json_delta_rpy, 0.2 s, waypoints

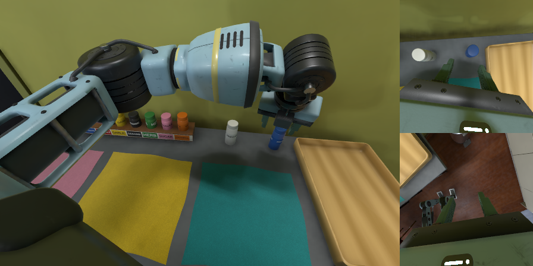R 366 -435 159, 0 0 -100, -1 -100 0, 54. L 623 30 119, 41 2 -91, 5 -100 0, 57. Base. Head 29 43. Camera 214 39 425, 64 35 -68, 48 -88 0

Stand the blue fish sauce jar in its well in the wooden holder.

{"right": {"position": {"x": -0.1, "y": 0.0, "z": -0.2}}, "left": {"position": {"x": 11.3, "y": -11.5, "z": -7.3}, "rotation": {"roll": -0.1, "pitch": -0.2, "yaw": 0.0}}, "base": {"forward": -0.1, "left": 0.1, "turn_left": 0.0}}
